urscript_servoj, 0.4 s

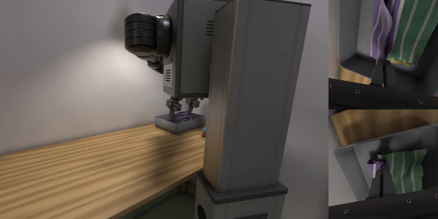R joints 52 -9 5 43 8 -80 53, 743 -166 94, 24 15 -96, -82 -49 -28, 3. L joints 84 -14 -120 46 -66 -1 96, 633 17 94, 24 14 -96, -83 -49 -28, 4. Torso joints 825. Base. Camera -475 297 391, 96 -20 -21, -20 -98 2
servoj([0.8998, -0.1505, 0.0872, 0.7526, 0.1424, -1.3955, 0.9335]) # right
rq_move(247) # right
servoj([1.4684, -0.2423, -2.1024, 0.8096, -1.1512, -0.0162, 1.6708]) # left
rq_move(245) # left
set_torso([0.825])
set_base([0.000, 0.000, 0.0000])

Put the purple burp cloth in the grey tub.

servoj([0.8412, -0.1224, 0.0316, 0.7677, 0.1641, -1.4457, 0.9305]) # right
rq_move(255) # right
servoj([1.3982, -0.2505, -2.0768, 0.7911, -1.1309, 0.0114, 1.6637]) # left
rq_move(255) # left
set_base([0.000, 0.000, -0.0001])
